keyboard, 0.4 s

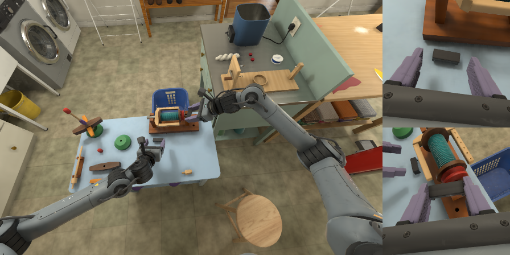R -5 596 355, -74 66 15, 20 1 98, 53. L -177 688 249, 2 65 76, 100 1 -3, 72. Base. Camera 1565, 0 90 43, 100 0 0

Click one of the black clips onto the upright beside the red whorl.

R> a11 f14 w23 q12 x10
